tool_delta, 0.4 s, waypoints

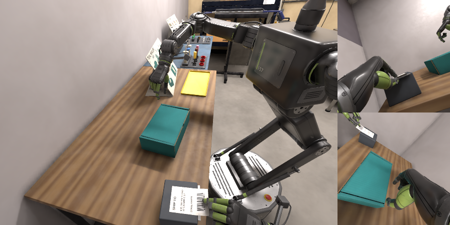R -56 423 658, -4 100 -7, -50 -8 -86, 30, tips 15 16 124, 15 77 125, 6 44 74, -10 40 66, -21 39 59. L 89 508 191, -77 44 45, 47 88 -6, 0, tips 15 -40 125, 17 -53 126, 6 -44 74, -10 -40 66, -21 -39 59. Base. Camera 592, -3 63 77, 100 5 0

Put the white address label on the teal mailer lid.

R500500500500500500499t501500500i500499500m500500500r500500500l500500499 L508458479500500500500t503473487i505528485m500500495r500500495l501499496 B500500500
